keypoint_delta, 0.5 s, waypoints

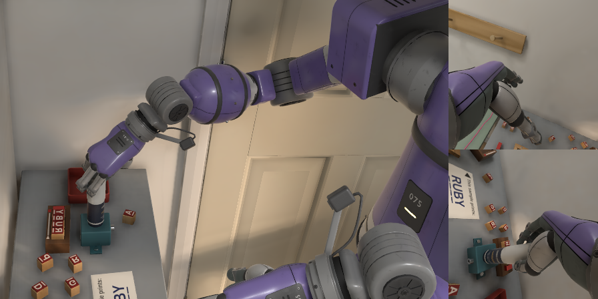R -145 739 895, -38 89 25, -57 -1 -82, 27, tips 12 23 124, 25 65 124, 7 66 124, -10 43 56. L 48 529 458, -56 65 51, 70 5 72, 96, tips 15 12 123, 21 -106 124, 4 -106 125, -13 -107 122. Base. Camera 884, 8 57 82, 99 -14 0

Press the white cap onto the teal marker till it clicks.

R499509501494500489511501514t508539484i497483494m499482492r500500500 L498500501 B500500500
